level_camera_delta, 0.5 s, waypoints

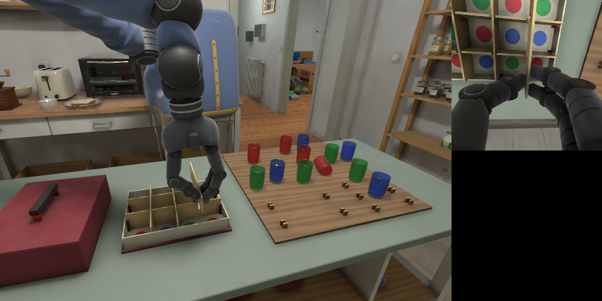R -57 303 440, 8 100 2, 95 -9 29, 0, tips 0 -10 176, 15 11 177, -15 10 177. Base. Camera 404, 0 42 91, 100 -1 0

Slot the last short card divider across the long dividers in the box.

R501513501500500500501t500512495i500491496m500490496 B500500500
